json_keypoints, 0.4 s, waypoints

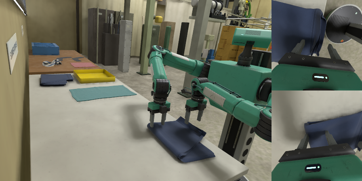R 615 -43 45, 0 5 -100, -100 3 0, 60. L 419 19 62, -1 0 -100, -100 0 1, 84. Base. Camera 1168 635 513, -48 -82 -32, -87 48 9
{"right": {"points": [615.6, -49.3, 164.7, 655.6, -44.1, 44.8, 575.4, -41.7, 45.0]}, "left": {"points": [420.3, 18.6, 182.2, 367.4, 19.0, 62.6, 471.2, 18.7, 61.8]}, "base": [0.0, 0.0, 0.000]}

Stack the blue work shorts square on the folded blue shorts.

{"right": {"points": [615.4, -49.0, 144.6, 655.5, -43.7, 24.7, 575.3, -41.4, 24.9]}, "left": {"points": [418.1, 10.4, 155.8, 365.3, 10.6, 36.1, 469.1, 10.3, 35.4]}, "base": [-0.1, 0.0, 0.000]}
